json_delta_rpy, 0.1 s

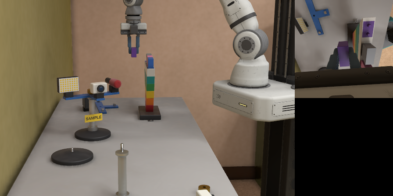R 365 -419 279, 0 1 -100, -94 35 0, 21. Base. Camera 1187 1431 533, -42 -88 -22, -90 43 0

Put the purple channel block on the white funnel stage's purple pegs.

{"arm": {"position": {"x": -8.3, "y": -6.5, "z": 0.9}, "rotation": {"roll": 0.2, "pitch": -0.1, "yaw": -0.2}, "grip": 0.00}}
